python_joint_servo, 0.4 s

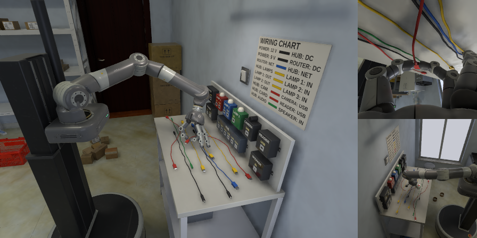R joints -50 74 -56 76 8 91 9, 605 104 45, -28 -41 -87, 77 -64 5, 10, tips 0 -20 158, 30 113 166, 0 13 160, -30 103 172. Torso joints 780. Camera 507 -860 671, 4 89 -45, 100 -4 -1
arm.servo_j([-0.876, 1.300, -0.982, 1.319, 0.148, 1.589, 0.159])
arm.gripper.move(0.010)
arm.move_thumb(0.000, -0.020, 0.158)
arm.move_index(0.030, 0.113, 0.166)
arm.move_middle(0.000, 0.013, 0.160)
arm.move_ring(-0.030, 0.103, 0.172)
torso.move(0.780)

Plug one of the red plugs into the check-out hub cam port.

arm.servo_j([-0.886, 1.291, -1.009, 1.319, 0.137, 1.626, 0.130])
arm.gripper.move(0.000)
arm.move_thumb(0.000, -0.013, 0.154)
arm.move_index(0.030, 0.100, 0.174)
arm.move_middle(0.000, 0.001, 0.154)
arm.move_ring(-0.030, 0.095, 0.176)
torso.move(0.781)
